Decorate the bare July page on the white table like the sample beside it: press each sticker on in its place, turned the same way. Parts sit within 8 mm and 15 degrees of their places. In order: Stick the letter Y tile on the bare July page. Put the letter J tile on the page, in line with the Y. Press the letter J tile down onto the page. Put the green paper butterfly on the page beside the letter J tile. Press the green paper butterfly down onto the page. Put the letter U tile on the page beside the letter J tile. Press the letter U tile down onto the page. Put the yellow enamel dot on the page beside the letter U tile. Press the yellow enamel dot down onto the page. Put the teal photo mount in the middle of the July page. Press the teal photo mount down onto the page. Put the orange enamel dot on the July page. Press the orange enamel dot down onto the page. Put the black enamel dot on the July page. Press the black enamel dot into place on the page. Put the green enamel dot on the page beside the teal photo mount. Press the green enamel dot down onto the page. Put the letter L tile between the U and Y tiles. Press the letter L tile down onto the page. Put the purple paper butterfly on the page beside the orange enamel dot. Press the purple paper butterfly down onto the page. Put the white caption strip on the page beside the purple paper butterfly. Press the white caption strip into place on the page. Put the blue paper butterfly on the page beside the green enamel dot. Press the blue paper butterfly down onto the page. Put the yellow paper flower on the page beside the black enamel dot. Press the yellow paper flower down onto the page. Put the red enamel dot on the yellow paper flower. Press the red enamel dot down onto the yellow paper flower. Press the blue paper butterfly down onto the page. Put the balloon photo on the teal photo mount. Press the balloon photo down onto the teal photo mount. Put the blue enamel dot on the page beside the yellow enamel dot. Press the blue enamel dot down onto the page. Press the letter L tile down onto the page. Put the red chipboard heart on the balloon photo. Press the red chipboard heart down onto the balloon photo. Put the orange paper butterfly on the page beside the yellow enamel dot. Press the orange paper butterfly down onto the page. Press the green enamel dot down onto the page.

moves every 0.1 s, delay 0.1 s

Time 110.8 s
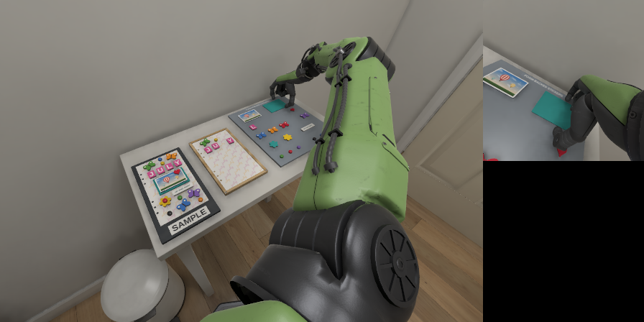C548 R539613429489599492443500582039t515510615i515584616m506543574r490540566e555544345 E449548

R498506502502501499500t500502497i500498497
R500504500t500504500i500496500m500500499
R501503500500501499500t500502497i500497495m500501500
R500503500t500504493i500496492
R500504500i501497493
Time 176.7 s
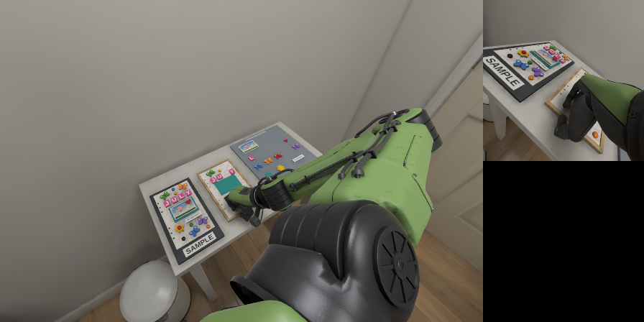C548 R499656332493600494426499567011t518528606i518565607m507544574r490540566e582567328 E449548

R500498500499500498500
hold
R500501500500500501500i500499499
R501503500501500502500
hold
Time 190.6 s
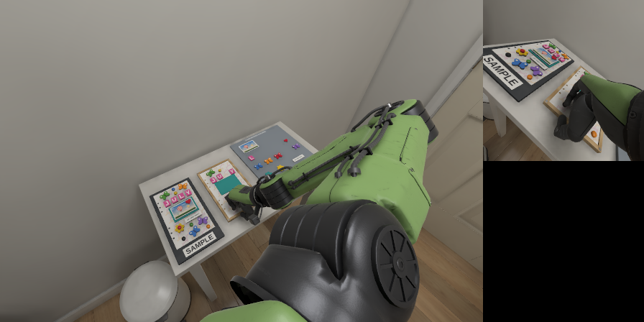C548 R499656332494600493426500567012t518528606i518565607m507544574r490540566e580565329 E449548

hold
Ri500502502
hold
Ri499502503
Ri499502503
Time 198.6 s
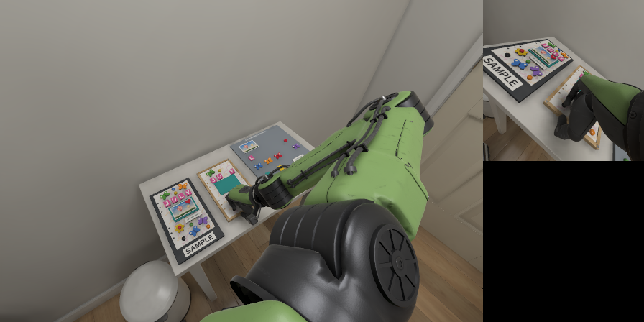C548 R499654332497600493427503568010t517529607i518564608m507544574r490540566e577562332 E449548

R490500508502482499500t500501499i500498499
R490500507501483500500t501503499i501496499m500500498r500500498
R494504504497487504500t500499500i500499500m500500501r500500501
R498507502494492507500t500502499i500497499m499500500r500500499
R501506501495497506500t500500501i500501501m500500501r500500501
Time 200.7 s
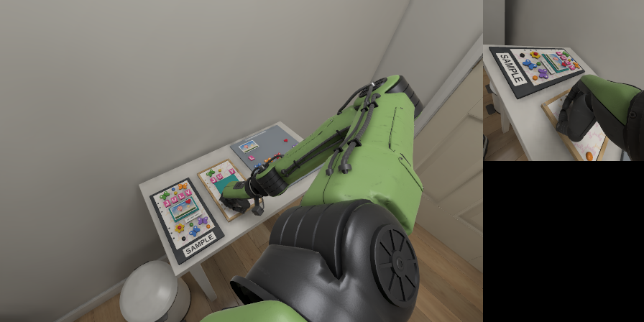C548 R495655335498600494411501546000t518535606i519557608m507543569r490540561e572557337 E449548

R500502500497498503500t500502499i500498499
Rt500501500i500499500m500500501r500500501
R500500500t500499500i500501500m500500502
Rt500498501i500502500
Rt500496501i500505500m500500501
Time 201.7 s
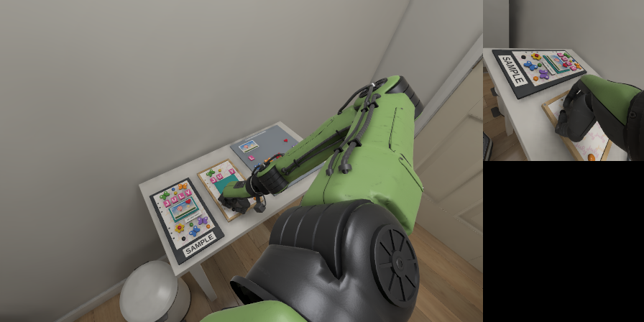C548 R495656335495599489410500544006t518532606i518562608m507543572r490540564e572557337 E449548

R500495499504503496500t500496500i499504499r500500501
R501496497503506497500
R503498496502509498500i499503500
R505499496501511499500
R505499496500511500500
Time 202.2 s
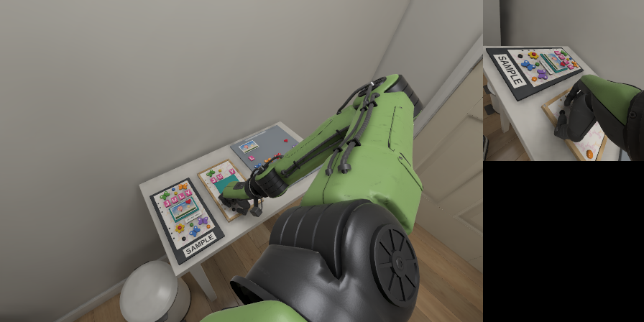C548 R496654334498600494415502553011t518528606i517566608m507543574r490540566e573558336 E449548

R507499495499513500500
R508499494499514500500
R505500495499508501500
R502501498
hold
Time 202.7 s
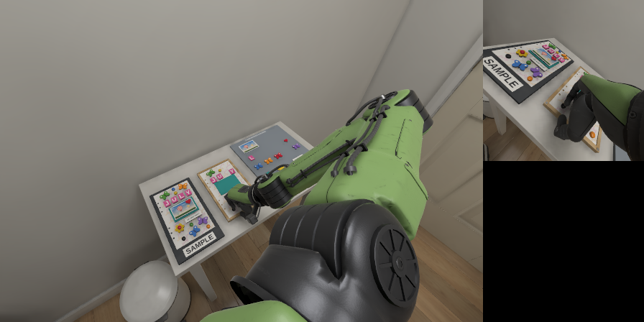C548 R499654332496600493427502568012t518528606i517566608m507543574r490540566e577562332 E449548

hold
hold
hold
R501501500
R501502500500499501500
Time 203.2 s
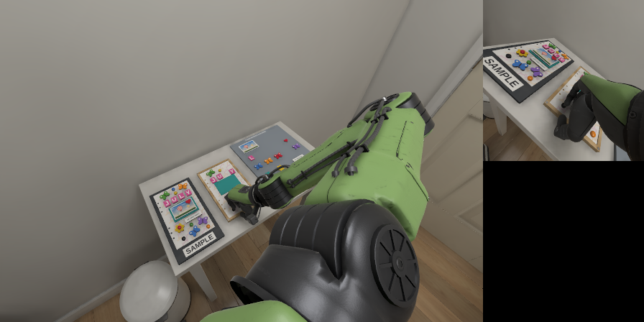C548 R499654332496600493427502568012t518528606i517566608m507543574r490540566e578563332 E449548

R501504500500499502500
R500505500501499502500
hold
R500502500500500501500
hold
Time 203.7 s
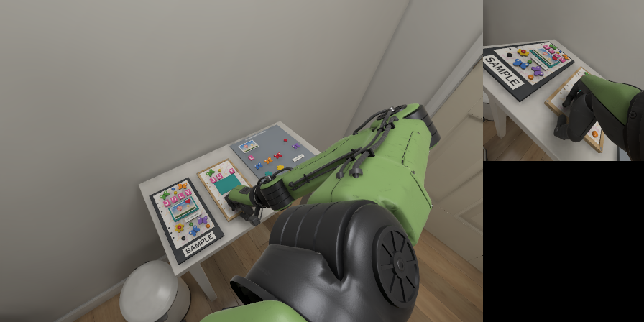C548 R499656332493600494426499567011t518528606i518565606m507543574r490540566e582567328 E449548

hold
Ri500502502
hold
R501499500499500498500i499503503
R501498500499500497500
hold
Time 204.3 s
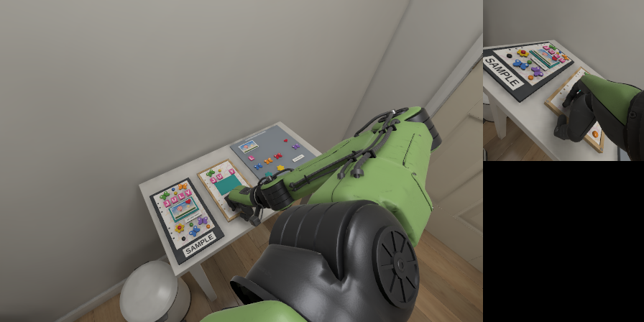C548 R499655332494600493426500567011t518528606i518566608m507543574r490540566e580565330 E449548

hold
R501502500500500501500
R501504500501500502500
hold
hold
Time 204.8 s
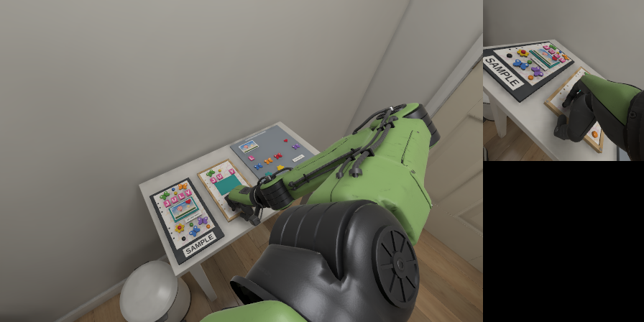C548 R499656332493600494426498567012t518528606i517566607m507543574r490540566e582568327 E449548

R501500500499500498500i499502503
R501498500499500497500
R501499500499500498500
hold
R501502500500500501500
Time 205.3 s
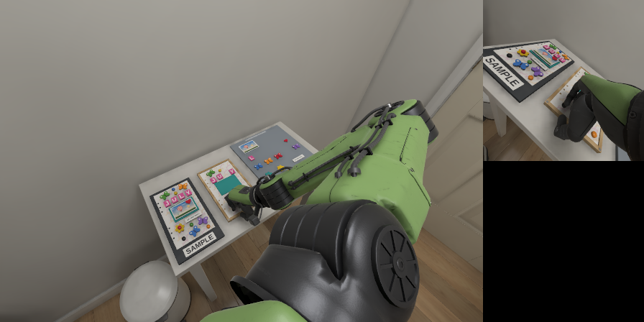C548 R499655332495600494426501567012t518528606i517566609m507543574r490540566e580565330 E449548

R501504500
R501504500500500501500
R501503500
R501501500500500498500
R502499500499500497500
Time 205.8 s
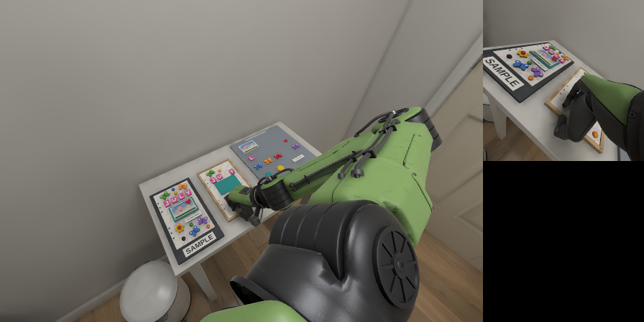C548 R498656332493600494426499567012t518528606i517566607m507543574r490540566e581567328 E449548

hold
hold
R501502500500500500500i500502500
R501504500501500501500
R501504500501500501500
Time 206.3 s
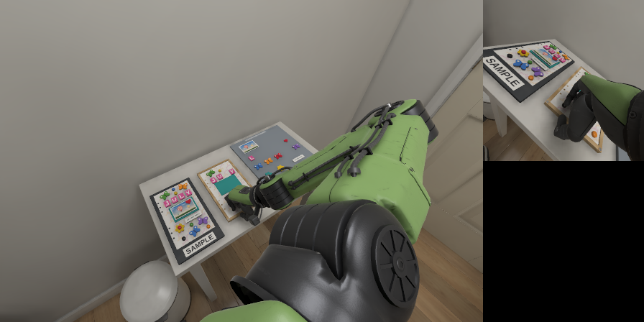C548 R499655332494600494426500567012t518528606i517567608m507543574r490540566e581567328 E449548

R501502500
R501499500499500498500
R501496500498501497500
R500496500499501497500i500501502
R499497501i500499500
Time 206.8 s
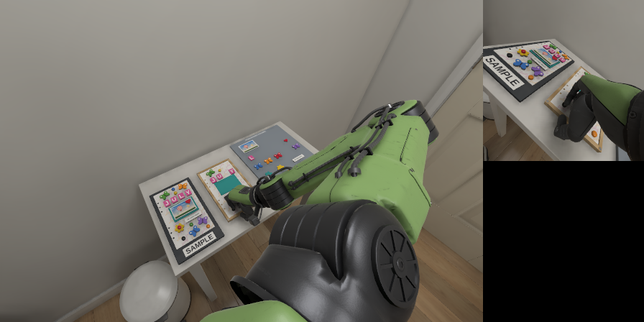C548 R499655332496600493427501568013t518528606i517568609m507543574r490540566e578563331 E449548

R495500505499497502500i500498499
R491501509498493505500
R494504507499494505500
R498506503500496505500
R500505500501499504500
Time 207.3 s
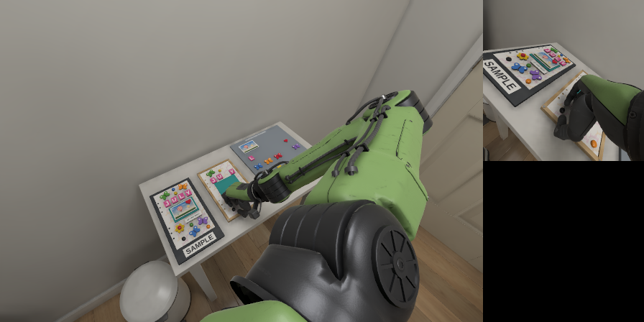C548 R497656334491599491422499563012t518528606i517566608m507543574r490540566e580565330 E449548

R501503498
R501502498501501500500
R501501498
hold
Rt500498502
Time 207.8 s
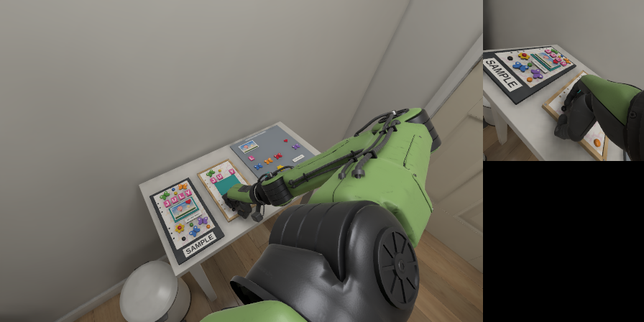C548 R497657334489599493422496562011t517529605i517566608m507543574r490540566e582568327 E449548

hold
hold
Rt501497502
R501501500500501499500
Rt501496502
R501501499500500500500
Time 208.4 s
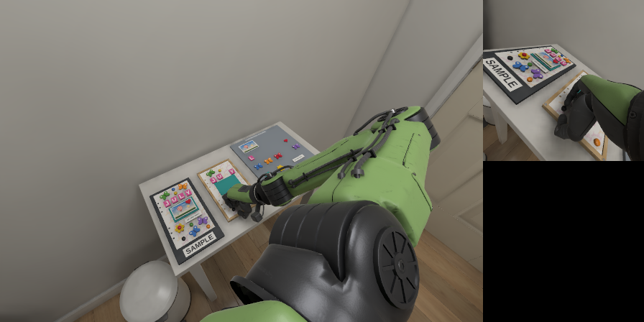C548 R497656334490599493422497563011t517529606i517566608m507543574r490540566e581567328 E449548

R501501499
hold
Rt500496502
hold
hold
R502501499
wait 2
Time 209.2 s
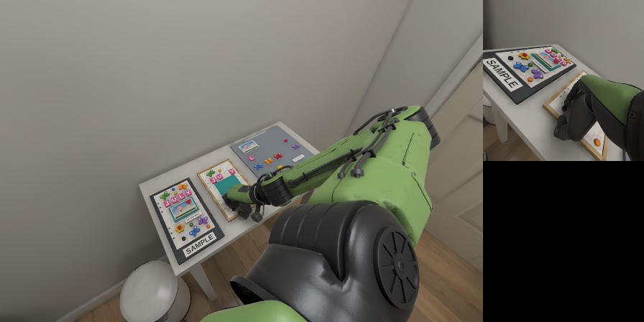C548 R497657334489599492422497563013t517527606i517566608m507543574r490540566e582567328 E449548

hold
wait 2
R501501500500501499500
hold
R501501500500500500500
Rt500498501
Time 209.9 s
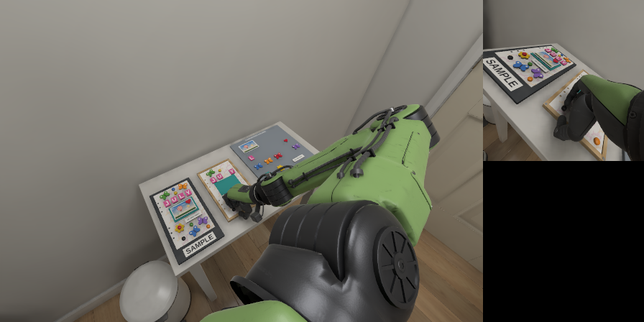C548 R497656334490599492423497563013t517527607i517566608m507543574r490540566e581566328 E449548

hold
Rt500499501
hold
R501501499t500499500
hold
Rt499500500
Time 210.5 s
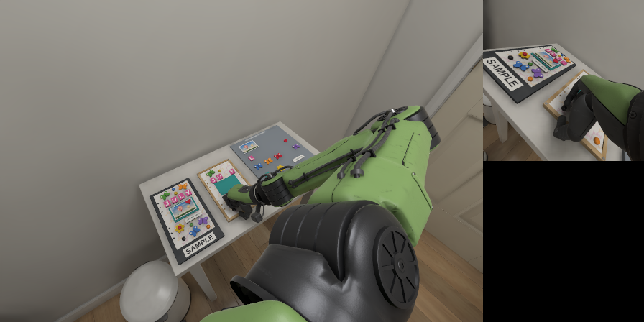C548 R497657333490599492422497563013t518527606i517566608m507543574r490540566e582567328 E449548

hold
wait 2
R499500501
R499500502
R499497501499501498500t500500499
R500494499499503496500
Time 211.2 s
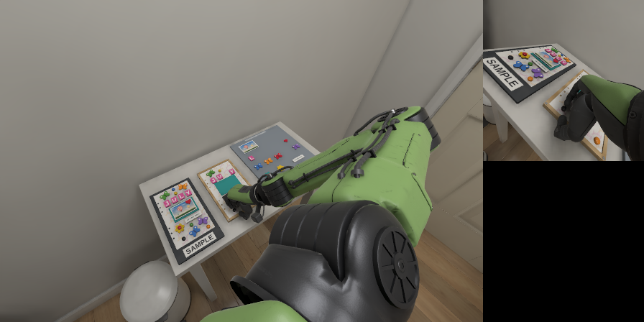C548 R497657334490599492423497563013t517527606i517566608m507543574r490540566e580565329 E449548

R503493494501506495500t500501500
R507495490502507494500t500500501
R507498492501505496500
R503500498500501499500
hold
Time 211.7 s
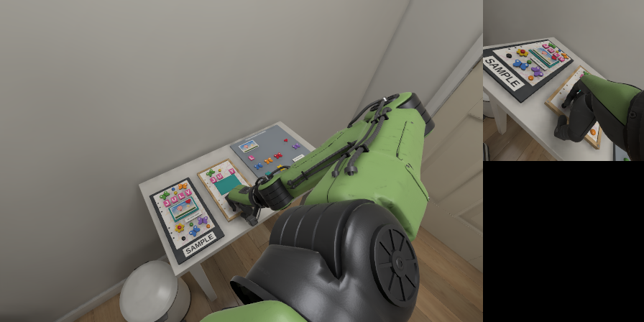C548 R500654331497600494428502570012t517528606i517566608m507543574r490540566e578563332 E449548

hold
R500500499
hold
R499500500500499500500t500504500i500496500
R495500503501492500500t500502499i500498499
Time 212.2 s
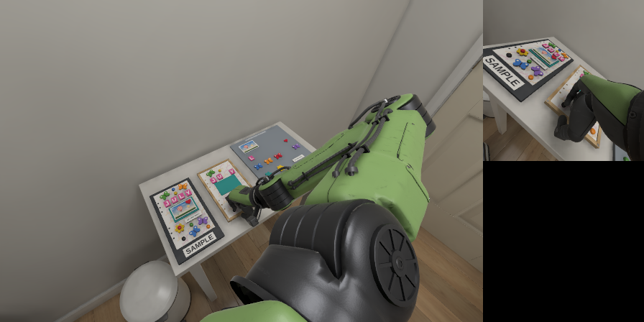C548 R500654331497600493428502569012t517528606i517566608m507543574r490540566e578563331 E449548

R492500506502485499500t500502500i500497500
R490500507502482499500i500498499
R490501506500483500500t501503499i501496498m500500498r500500498
R494504504497488504500t500499500i500499500m499500500r500499500
R498508502494493507500t500502499i500497500m500500499r500500499
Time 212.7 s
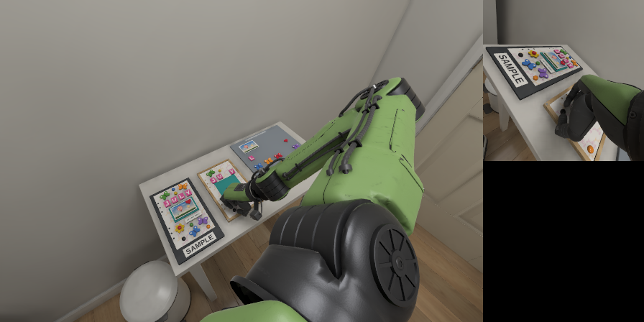C548 R496655334499600494412502547006t517532606i518561606m507543573r490540565e572557337 E449548

R501506501495497506500t500500501i500501501m500500501r500500501
R501504500498499504500
hold
R499501500500500501500
Rt500499501
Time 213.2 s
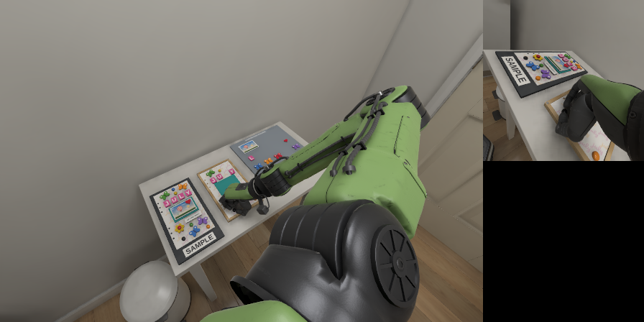C548 R495657334491599488410497543005t517532606i518562607m506543574r490540566e576561334 E449548

Rt500504501i500496501
hold
Ri500495500
Ri500494500
Rt500498500i500498499
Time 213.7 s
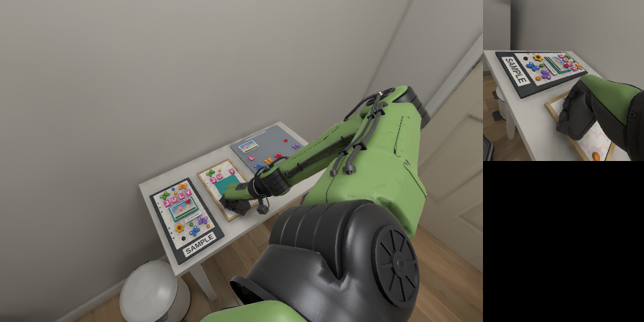C548 R495657334491599488410497543000t517535606i518558609m506543574r490540566e576560334 E449548

R501501500t501501498i501496497m500500498r500500499
Rt501503497i501496496m500500497r500500497
Rt501505498i501494497m500500497
R500497499502501497500t500506498m500500497r500500497
R500493499505503493500i501493497m500500497r500500497
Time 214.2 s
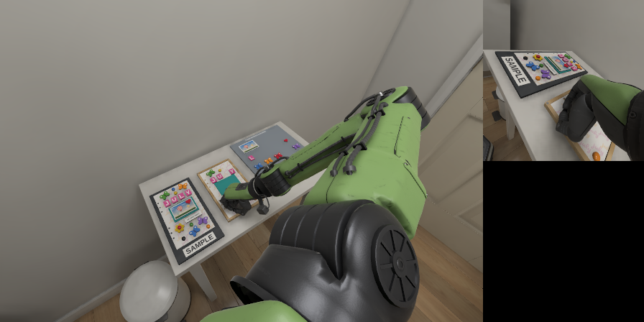C548 R495656334492599489410498544001t518535606i518557608m507543570r490540563e575560335 E449548

R499493501504502494500t500507497m500500497
R498497503500500498500t501507497m500500497r500501497
R499501504498499501500
R500503502498499502500m500500497r500501497
R500502501498499502500t500503498i500496498m500500499r500500499
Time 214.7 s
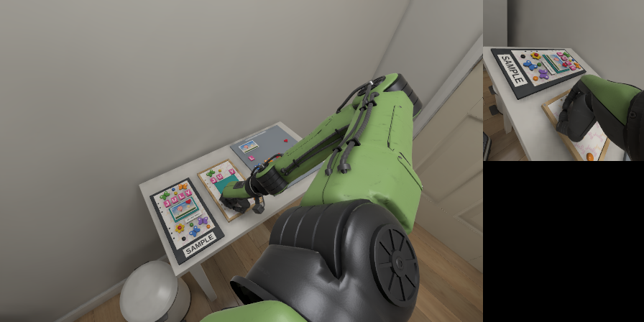C548 R495656335496599491411501545001t518535606i518557608m507543566r490541558e572557337 E449548

Rt499500500i500499500m500500501r500499502
Rt500498500i500502500m500500502r500499502
Rt500497501i500503500
Rt500497500i499505500m500500502r500500501
Rt500499500m500500504r500500504
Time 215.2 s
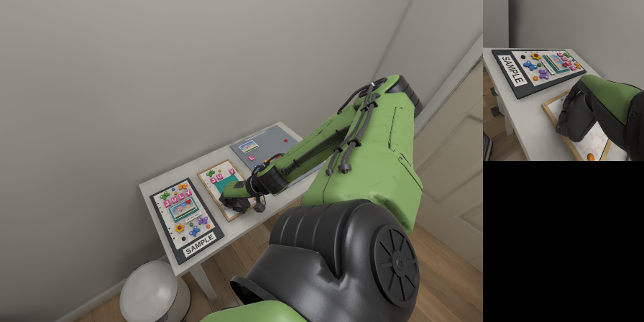C548 R495656335495599489410500544005t517532606i518560608m507543567r490540560e572557337 E449548

Rm500500505r500500505
Rm500500505r500500504
R499499499501500499500m500500502
R499496499503502497500m500500502r500500501
R501496499504504497500t500496500i500503499r500500501
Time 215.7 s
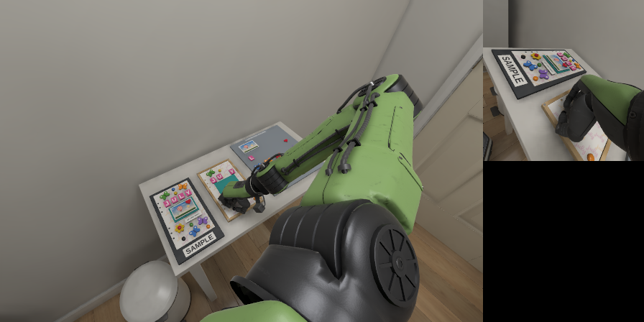C548 R495655335497600492411501545006t517532606i518563608m507543573r490540565e571556338 E449548

R503497497503507498500
R505498496501510499500
R505498496500511500500
R506499495499512500500
R507499493499514500500
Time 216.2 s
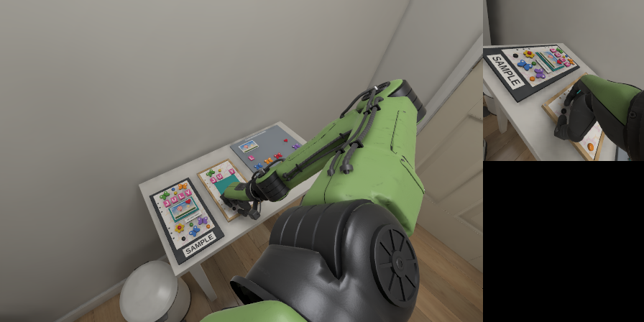C548 R497654334498600494419501559011t517528606i518566607m507543574r490540566e573558336 E449548

R507500494499511500500
hold
R501501500
hold
hold
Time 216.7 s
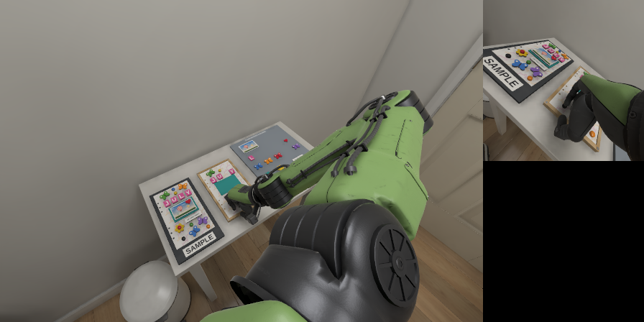C548 R499654332497600493427502568011t517528606i518566607m507543574r490540566e577562332 E449548

hold
R501501500
R501502501
R501503501500500501500
R501504500500499502500
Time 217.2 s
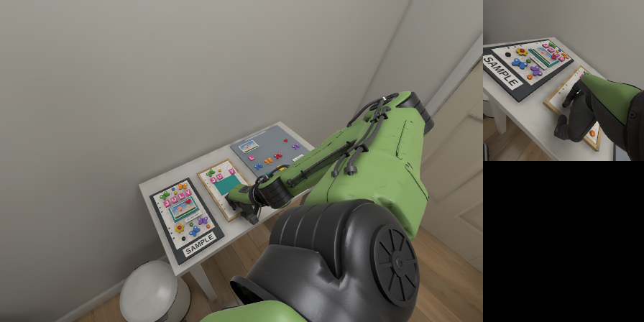C548 R499655332497600493427502568011t517528606i518566607m507543574r490540566e578562332 E449548

hold
hold
R500501500i499501501
hold
Ri499501502
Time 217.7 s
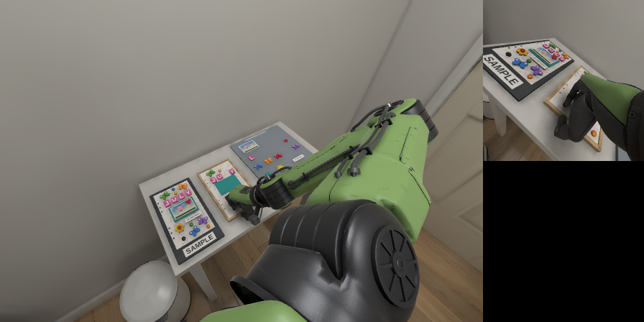C548 R499656332495600493426501568011t517528606i518565606m507543574r490540566e580565330 E449548

R501499500500501499500i499502502
R500497500500501498500
Ri499502502
Ri500500501
R501501500500500501500i500499499
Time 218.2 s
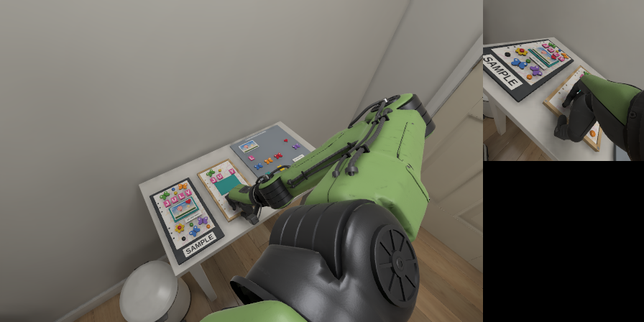C548 R499655332497600494427502568012t517528606i517567609m507543574r490540566e578563331 E449548

R501503500500499502500
R501503500
hold
R500499500500501499500
R500498500500501498500
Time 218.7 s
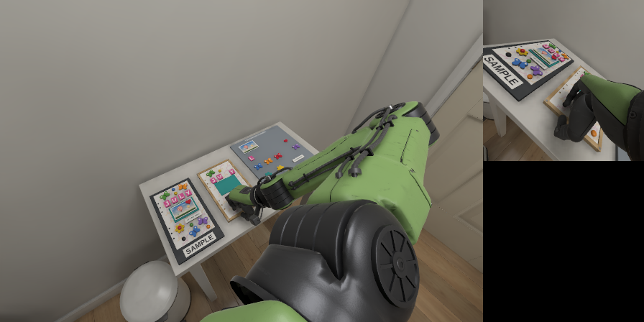C548 R499656332495600494427501568012t517528606i517566607m507543574r490540566e580565330 E449548

R500498500
hold
R500501499
R500503499500499501500
R500503500
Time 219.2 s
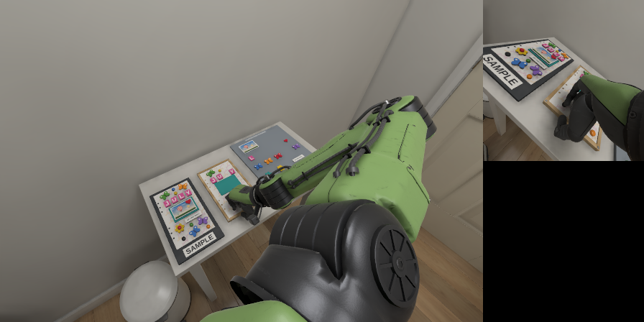C548 R500655332496600494427501568012t517528606i517566607m507543574r490540566e579563331 E449548

hold
R500499500499500499500
R500497500499501498500
R500498500500501499500i500501501
hold
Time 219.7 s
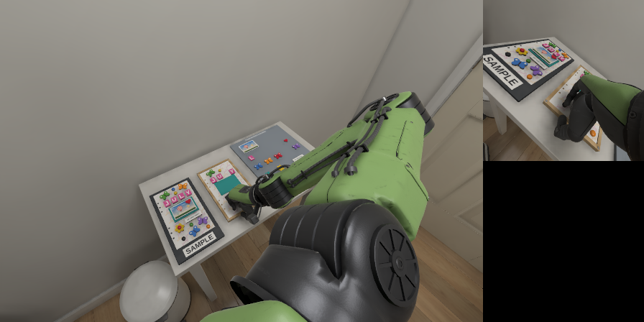C548 R500655332497600493427502568012t517528606i517566608m507543574r490540566e578562332 E449548

R501501500500499501500
R500503500500499502500
hold
Ri500500501
R500499500500500498500
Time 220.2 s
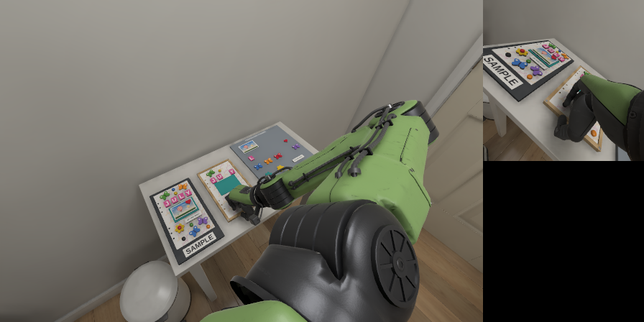C548 R499656332495600493426500568012t517528606i518566607m507543574r490540566e580565330 E449548

R500497500500501497500
R500496500500502498500
R499497500500501499500
R494500504499497502500i500500499
R490502509498494505500
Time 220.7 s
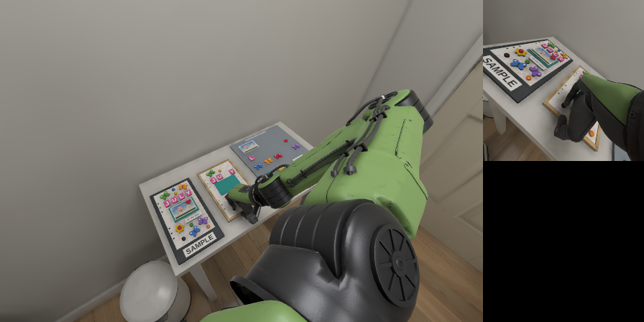C548 R498654333496600493426502568012t517528606i518566608m507543574r490540566e577561333 E449548

R493504508498494505500
R499505503499495504500
R501505500501498503500
R501503499502500502500
R501502498
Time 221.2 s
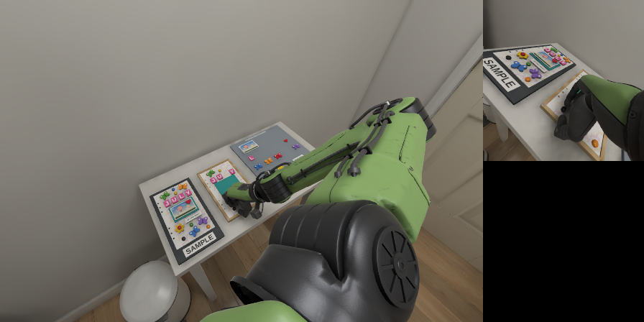C548 R497656335490599492422497563012t517528606i518566607m507543574r490540566e580565330 E449548

R501501498500501500500
hold
R501500499t501499501
hold
Rt501499501
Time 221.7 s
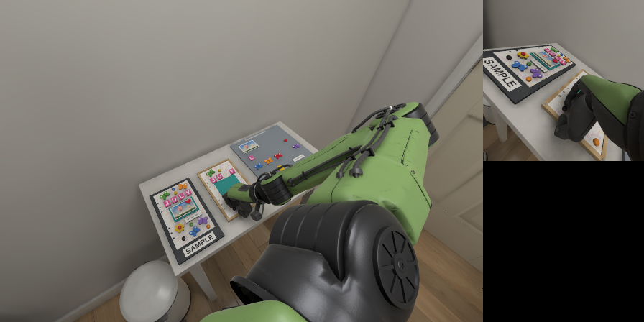C548 R497657334490599492422497563011t517528606i518566607m507543574r490540566e581566329 E449548

Rt501499501
hold
hold
Rt501498502
hold
R501501499t500498502
R501501499
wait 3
R501501500500500499500t501497501
hold
hold
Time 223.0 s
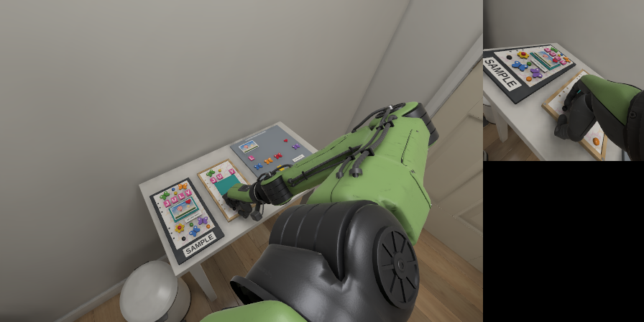C548 R497656334491599492422498563012t518528606i518566607m507543574r490540566e580565330 E449548

Rt500497502
hold
Ri500499501
R500501500500500501500
R499501501
Rt500498501
Rt500499501
